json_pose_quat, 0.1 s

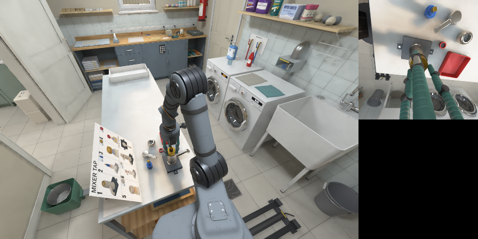R 481 15 1001, 1 0 -100, 59 81 0, 51. Base. Camera 17 140 1697, 68 -26 -69, -35 -94 0
{"arm": {"position": [0.481, 0.015, 1.001], "rotation": [0.003, 0.308, 0.951, 0.000], "gripper": 0.051}, "base": [0.000, 0.000, 0.000]}

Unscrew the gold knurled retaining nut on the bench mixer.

{"arm": {"position": [0.480, 0.016, 1.001], "rotation": [0.003, 0.395, 0.919, 0.001], "gripper": 0.063}}
